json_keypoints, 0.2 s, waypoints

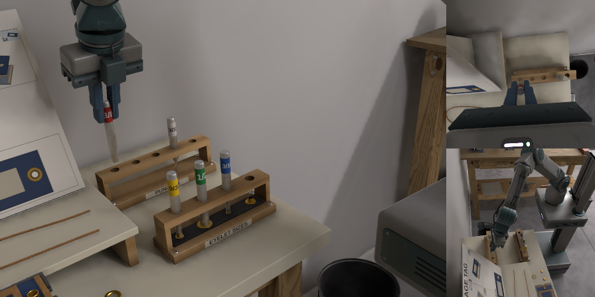R 532 446 170, 28 2 -96, 6 -100 0, 14. Camera -175 662 448, 76 -47 -45, -55 -83 -6
{"arm": {"points": [499.1, 444.3, 285.3, 531.0, 463.0, 169.9, 533.2, 429.3, 170.0]}}

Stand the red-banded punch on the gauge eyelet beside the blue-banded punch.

{"arm": {"points": [473.1, 418.9, 305.1, 505.7, 430.8, 189.7, 507.0, 410.8, 189.8]}}
